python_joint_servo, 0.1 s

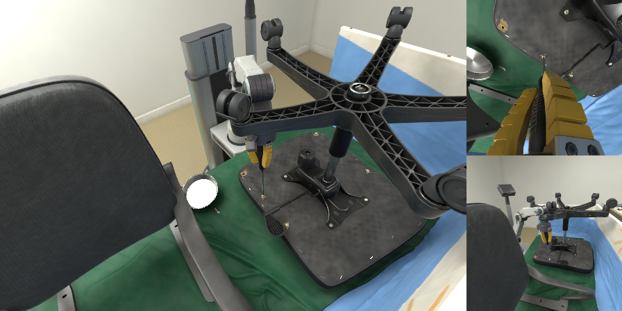R joints 25 24 54 94 -165, 472 -191 996, 12 -6 -99, 65 76 4, 16. Torso joints 262. Camera 837 -494 1549, -59 33 -74, 56 82 -9
arm.servo_j([0.435, 0.424, 0.949, 1.635, -2.872])
arm.gripper.move(0.016)
torso.move(0.262)

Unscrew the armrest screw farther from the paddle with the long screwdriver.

arm.servo_j([0.438, 0.434, 0.909, 1.670, -2.679])
arm.gripper.move(0.004)
